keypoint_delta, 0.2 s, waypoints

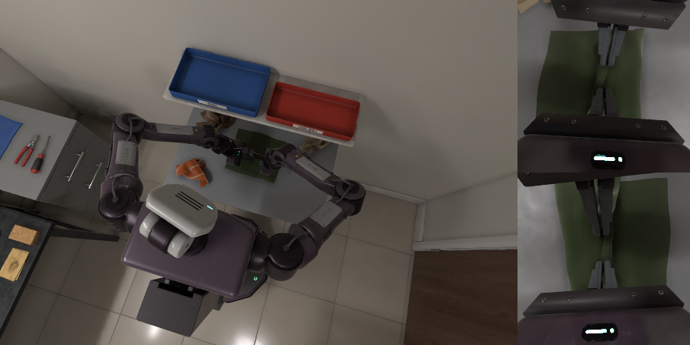R 18 1249 407, -24 94 23, 29 -16 95, 4. L -50 1248 429, 52 85 -2, -29 15 -95, 4. Base. Camera 2041, 0 96 28, 100 0 0

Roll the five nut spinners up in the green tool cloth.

R500502500499500495501499503 L501501499498501496501499505
